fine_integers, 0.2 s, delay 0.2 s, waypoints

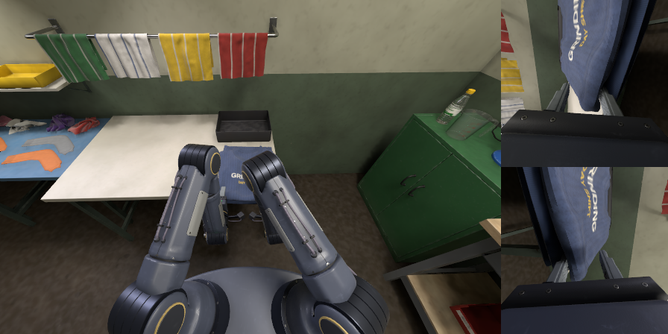R 502 -91 868, 96 2 -29, 29 1 96, 52. L 500 126 869, 96 2 -27, -28 0 -96, 52. Base. Head 0 49. Camera 50 0 1579, 66 0 -75, 0 -100 0
50191,-9111,86827,14105,14367,10686,5159,50018,12586,86913,-14200,13956,-10479,5201,0,0,0,-11,8513

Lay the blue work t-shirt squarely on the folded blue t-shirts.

50844,-9139,86643,14148,14415,10658,5238,50656,12557,86708,-14233,13921,-10588,5242,-20,5,-1,12,8507
